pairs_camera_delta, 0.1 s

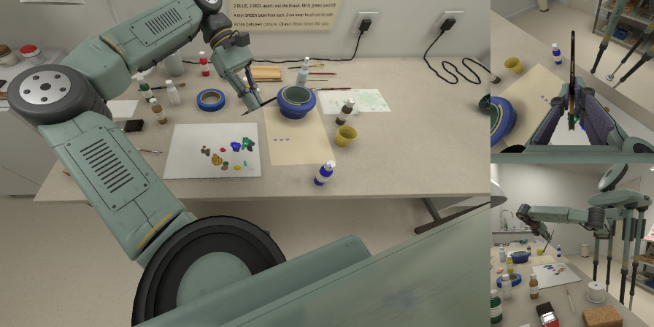R 26 -160 508, 49 84 24, -76 55 -35, 8. Base. Head -20 57. Camera 535, 0 -54 -84

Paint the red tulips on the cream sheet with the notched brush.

position x=-34 y=+39 z=+9 rotation rx=-0.5 ry=+3.0 rz=+4.6 grip=-8 | base forward=+0 left=+0 turn_left=+0.0
